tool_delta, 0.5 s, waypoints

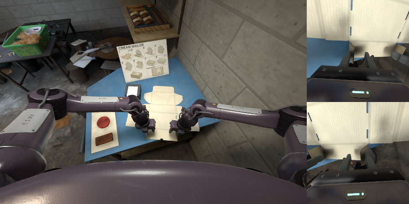R 133 707 244, -20 98 2, 98 20 -7, 42. L -25 706 254, 21 98 -2, 98 -21 -7, 42. Base. Head 0 56. Camera 764, 0 83 56, 100 0 0

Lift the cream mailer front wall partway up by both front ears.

R501522502484531497500 L501478502517532503500 B500500500 E499500
